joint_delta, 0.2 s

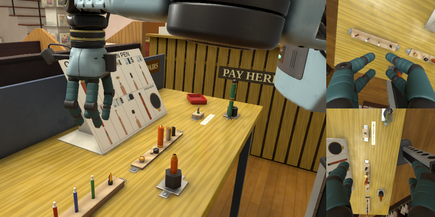R joints 43 109 -7 141 -51 101 62, 252 -297 329, 0 0 -100, -97 26 0, 112, tips 19 -66 131, 19 66 131, -19 66 131, -19 -66 131. L joints 98 42 -95 91 -84 91 -42, 513 190 208, 0 0 -100, 0 -100 0, 18, tips 19 16 131, 19 -18 131, -19 -18 131, -19 18 131. Torso joints 784. Base. Camera 305 626 397, 15 -93 -34, -98 -17 4

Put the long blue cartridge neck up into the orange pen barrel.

R498500501500499500501500t500500500i500500500m500500500 L479522489503482477477494t500499500i500502500m500502500r500498500 B500500500
